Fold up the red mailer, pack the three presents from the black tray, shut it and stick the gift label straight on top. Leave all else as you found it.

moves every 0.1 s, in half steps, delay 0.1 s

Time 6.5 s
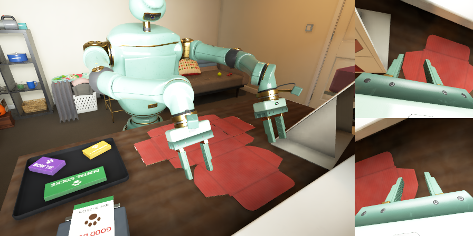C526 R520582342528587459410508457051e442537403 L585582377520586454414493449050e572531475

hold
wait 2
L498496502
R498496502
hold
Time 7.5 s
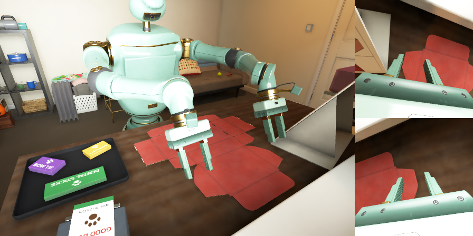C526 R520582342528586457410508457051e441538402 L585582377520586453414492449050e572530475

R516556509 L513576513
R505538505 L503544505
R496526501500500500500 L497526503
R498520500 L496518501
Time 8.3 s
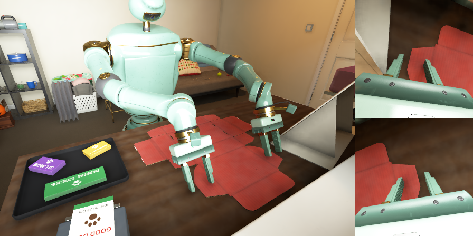C526 R522595343528586458410508457051e446544405 L587598379520586454414493449050e572539477

hold
hold
R500500498
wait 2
R502502500
hold
R502500502 L500502500
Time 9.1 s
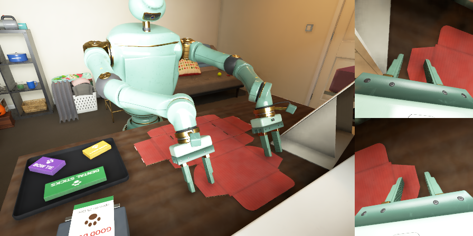C526 R522595343528586458410507457051e446544405 L587598379520586454414493449050e572539477

R512500506 L489500496
R523498509 L477498491
R527498512 L473498488
R521496512 L479496490
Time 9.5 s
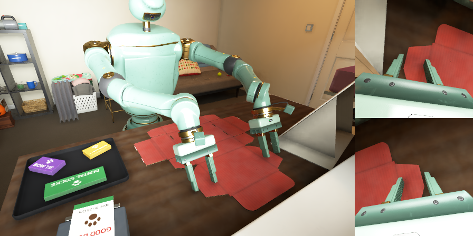C526 R525595344527586458410507457051e448543407 L584598378520586454414493449050e571539476

R512486508 L487486495
R512472509 L484472493498500502500
R517460512502498498497 L480460492
R520460516 L475458491e499474494
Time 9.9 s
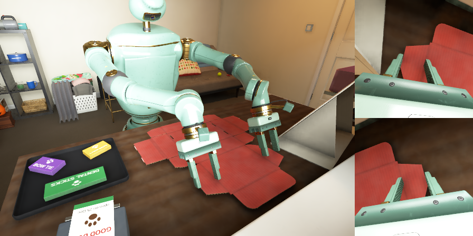C526 R526591345526586457410506457053e451542408 L583594377522586455415494448053e570538475

R510490510 L487488495
R494526501501498496500 L503526503
R480538492505496493500e461520482 L519538512495504507500
R477526491506494488500e452516478 L522524514492506510500
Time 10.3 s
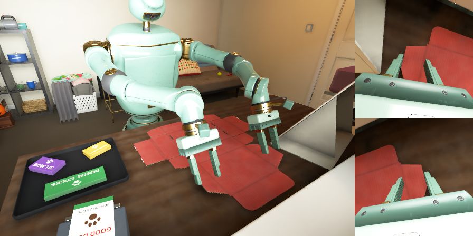C526 R526591345527586457410507456051e450541407 L583594378521586454415493449051e570536475

R492510500506494488500 L503508505492506510500
R516500515506494488500 L478498493494506510500
R522488517507490484500 L473488490491510514500
R517472512509486477495 L480472494486514522495
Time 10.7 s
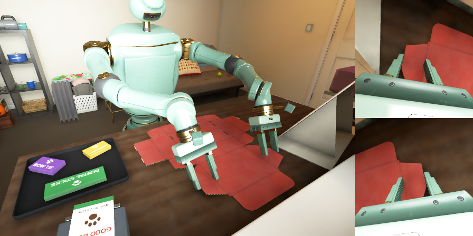C526 R526593345536585462413516453052e445543405 L582596378512585449413485453052e573539478

R522458517514482470500 L472456492483520526500
R532452525514480470488 L460450485481520527487
R546460529510484479500 L451460476486514520500
R545474525506492488500 L451470474494508510500
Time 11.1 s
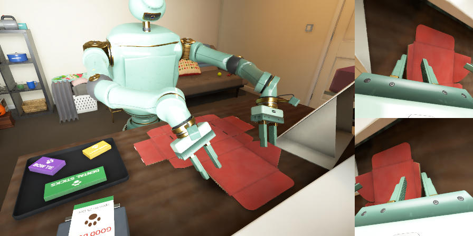C526 R530585348555579474424534445037e439544403 L578588376492579440413465466036e576540481

R529510518 L444488472497504505500
R506544507 L444510472
R496542499 L451532474
R500514500 L462542478
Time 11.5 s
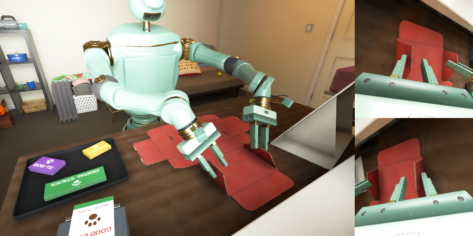C526 R535589351558578477426538444037e443545405 L566587370488578438413462469036e572540477

R508484506 L477540489e480512484
R517468512 L488532494
R533478519 L496518499
R547500526
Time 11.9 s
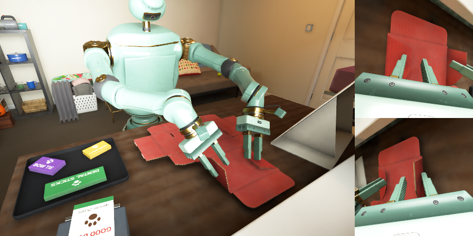C526 R537586352558578476426538444038e444545405 L563593367489578438413462469036e568542474

R549518526500500498500
R535526519
R521530512 L496510501
R512526506
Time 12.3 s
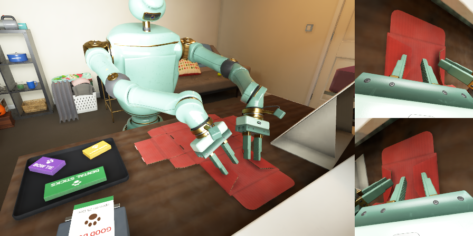C526 R545590356558578476426538444037e452544409 L562594367489578438413462469036e567543474

R505516503 L498512500
hold
hold
R500508502502500502504 L498506500502500502504
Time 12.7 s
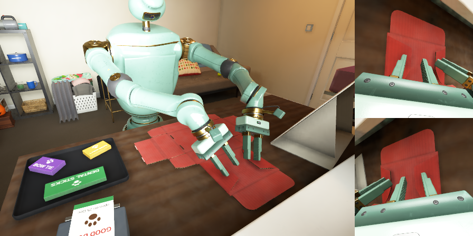C526 R545591356558578475426537444037e454545411 L562594368489577438413463469036e567543474

R493482497500504508500 L507480505507496494500
R481452490495510515508 L522452514511490487507
R457438475490516521500 L543438525514484480500
R440448471490516527505e481458482 L556450537517482478505
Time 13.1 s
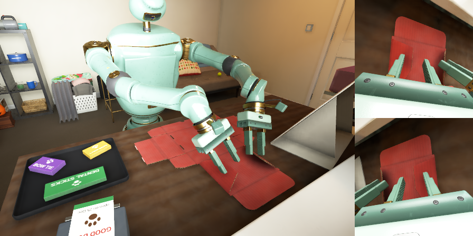C526 R543585355550581471421530447045e453542409 L566588369497581442412470463045e569539474

R422464483496514530500e466466475 L554464555523484483500
R411472504504512528500e445480467 L544474578524488488500
R405486524507510523500e429494467 L531486591523492495500
R407502532510506518500e423502470 L524504597523494501500
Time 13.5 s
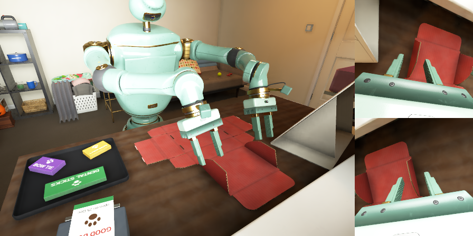C526 R526578353531589465412513455050e445536404 L576581382513588455414487451050e574530478

R415524540513504513500 L511526594519496504500
R422540546517502512500 L500542590518498506500
R434550554517500511500 L490552582516500509500
R447556553516500509500 L484558575516500509500
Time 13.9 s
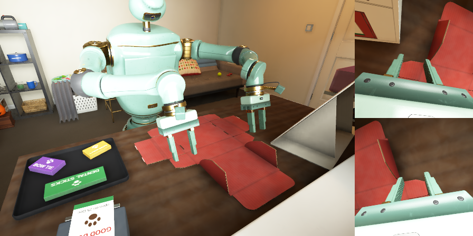C526 R509584362522594473410508458050e429538398 L578586401512594467416492447050e583529490

R467550536 L488550546510500506500
R487540515 L494540518
R497530503 L499530504e498508498
R500520502 L500522502
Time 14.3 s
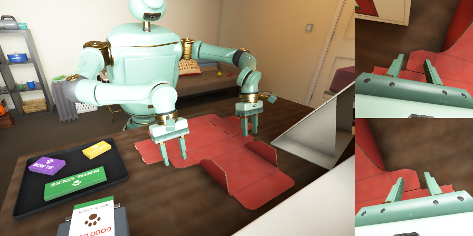C526 R504594367519596478410508458050e423544398 L576596409508596472416492447050e586533495

R498510502
L500508500
hold
R500504500
L498506500
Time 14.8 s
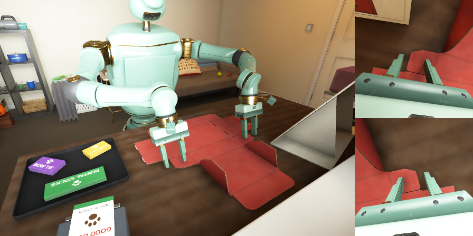C526 R504595368519596478410508458050e423545399 L576597409509596472416492447050e586533495

R510502506 L490502494
R521500512 L481498490
R526498515 L474498485
R522496514 L481494488
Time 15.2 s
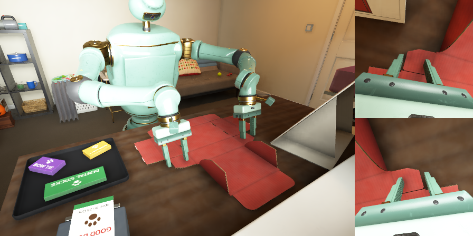C526 R506595369518596478410508458051e425545399 L574597407509596472416492447050e585533493

R514484509 L486482493
R514468509 L485468495
R520452514 L478454493
R522452515 L475454489
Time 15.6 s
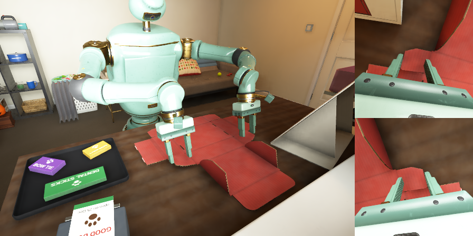C526 R508591370517596477409506458053e427543399 L572593406510596473416493446052e585532492

R510492508 L487492495
R489536496 L508534506
R475546489506498492500 L522546514496502509500
R475530491507496486500 L522532514493504514500
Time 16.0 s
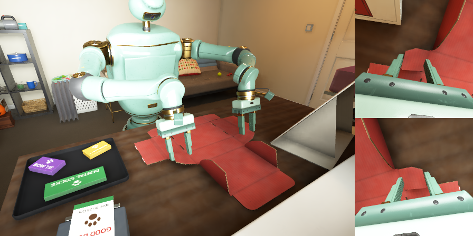C526 R507591370518596478410507458051e428542399 L573593407509596472416492447051e584531492

R494512499505496487500 L505512505492504512500
R517502512506498488500 L480500492492504510500
R524484515509496484500 L475482487489504515500
R517462512511492475495 L480464492485508522495
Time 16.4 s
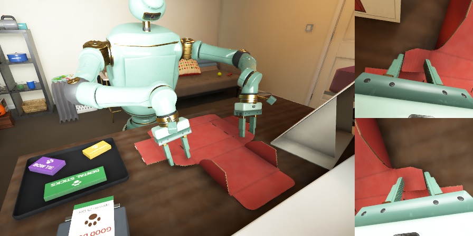C526 R508594370527595483412517456052e422546399 L572596407500594467415482450052e586535496

R525446519513490468500 L471446490480510529500
R534442525515490468485 L460442485480510531489
R547452526509494477500 L453450476488508521500
R554470529504498489500 L441464468494504510500
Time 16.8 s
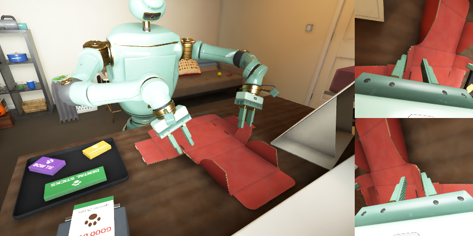C526 R513583373547588493421539453036e418546398 L567585404480588456418460459036e588535500

R535518521 L433490466e483492461
R508562506 L435516466
R494558499 L441540468
R498518498500500498500 L455550475
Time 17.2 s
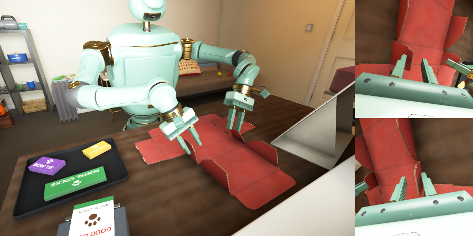C526 R519589377549587495422541453036e422549399 L553585397477587455418458460036e585534493

R507482505 L472550486
R517466511 L486540493
R538474522 L494522499
R557492532
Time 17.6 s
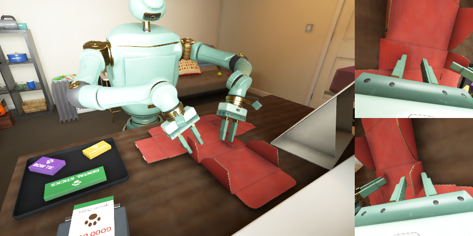C526 R521586378550587494422542453037e423549400 L548593394478586455418458460036e581539488

R554516529 L498512502
R540532522
R522538514 L498514500
R510532506
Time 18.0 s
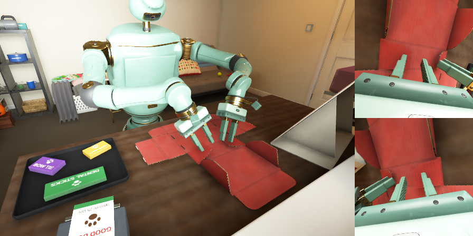C526 R531590383550587495422542453036e433550402 L548593394478586455418458460036e581539488

R504520501
hold
hold
R500508500502500502504 L498508502502500502504
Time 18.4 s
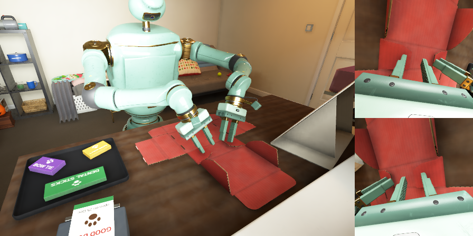C526 R531591384550587494422541453036e434551403 L548593394478586455418458461036e581539488

R490476494498502509500 L510476508507498494500
R474442483493504516506e498444484 L529442518511494485506
R448426469489508523500e489430480 L554426531515492478500
R424438464486510530505 L570438546519490473505
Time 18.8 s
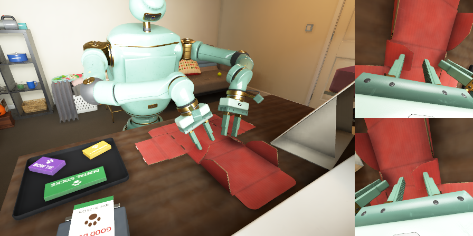C526 R528584381542590490418534454045e434546401 L552586396485590459416466456045e582535488

R412458481488508529500 L562460564517490476500
R409470504489508523500 L545470580514492478500
R407484523491506516500 L531484591511494483500
R408498527494504512500 L526500595508496488500
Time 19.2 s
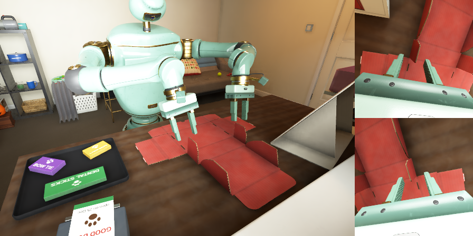C526 R510576379525595479411514457050e426535397 L563578409503595468415486449050e586524494

R409516523496502509500 L531518589505498493500
R411528514 L535528582503498495500
R413540505 L542538577
R418546500500500502500 L546544567500500498500
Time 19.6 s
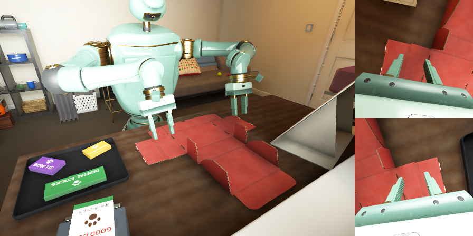C526 R491580383521595476410509458050e410535396 L570582427509595470416491447050e592524509

R419548496 L548548565
R423548495498500500500 L544548560e509514568
R450542497 L527542539
R482536500 L511536514
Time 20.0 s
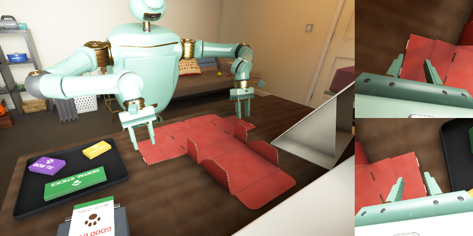C526 R475590382521595475410508458050e393540399 L580592440510595469415492447050e595529525

R498528500 L502528502
R500522502 L500522500
R498510500 L498510502
hold
